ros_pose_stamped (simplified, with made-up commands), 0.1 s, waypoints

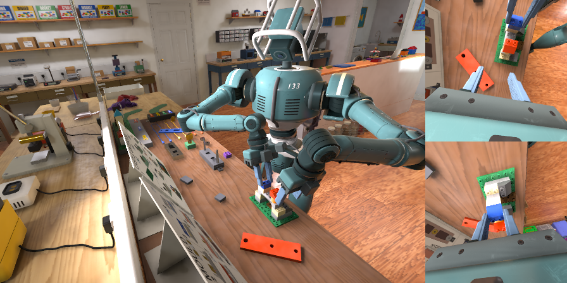R 382 66 106, 18 30 -94, -86 51 0, 30. L 473 172 147, -14 -30 -94, -85 52 -3, 54. Base. Camera 983 290 583, -72 -53 -45, -57 82 -6
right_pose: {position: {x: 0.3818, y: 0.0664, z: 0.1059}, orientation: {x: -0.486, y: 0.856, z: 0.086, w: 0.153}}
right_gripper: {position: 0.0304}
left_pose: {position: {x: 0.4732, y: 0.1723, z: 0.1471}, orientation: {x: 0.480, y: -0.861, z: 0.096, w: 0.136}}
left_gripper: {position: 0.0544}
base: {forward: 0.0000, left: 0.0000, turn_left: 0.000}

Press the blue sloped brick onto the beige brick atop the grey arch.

right_pose: {position: {x: 0.3817, y: 0.0664, z: 0.1039}, orientation: {x: -0.485, y: 0.857, z: 0.090, w: 0.149}}
right_gripper: {position: 0.0000}
left_pose: {position: {x: 0.4737, y: 0.2010, z: 0.1706}, orientation: {x: 0.483, y: -0.860, z: 0.091, w: 0.138}}
left_gripper: {position: 0.0604}
base: {forward: 0.0005, left: -0.0004, turn_left: 0.001}
